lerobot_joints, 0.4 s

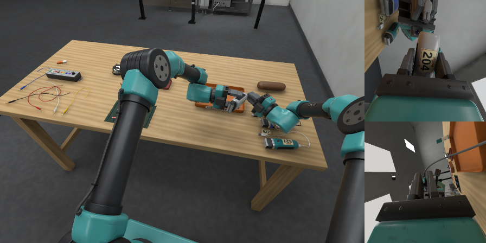R joints 8 62 75 103 63 135, 788 -89 121, 57 82 9, -14 21 -97, 12. L joints -3 61 73 79 73 151, 704 -32 154, 4 -100 1, 22 2 97, 46. Camera 45 23 718, 63 19 -76, 29 -96 0
{"right_j1.pos": 7.7, "right_j2.pos": 62.0, "right_j3.pos": 75.0, "right_j4.pos": 103.1, "right_j5.pos": 63.1, "right_j6.pos": 134.8, "right_grip.pos": 13, "left_j1.pos": -3.1, "left_j2.pos": 61.4, "left_j3.pos": 72.6, "left_j4.pos": 79.3, "left_j5.pos": 72.7, "left_j6.pos": 150.6, "left_grip.pos": 49}

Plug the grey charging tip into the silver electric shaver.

{"right_j1.pos": 7.6, "right_j2.pos": 61.5, "right_j3.pos": 76.1, "right_j4.pos": 103.3, "right_j5.pos": 63.3, "right_j6.pos": 133.8, "right_grip.pos": 0, "left_j1.pos": -3.1, "left_j2.pos": 61.4, "left_j3.pos": 72.7, "left_j4.pos": 79.4, "left_j5.pos": 72.6, "left_j6.pos": 150.6, "left_grip.pos": 33}
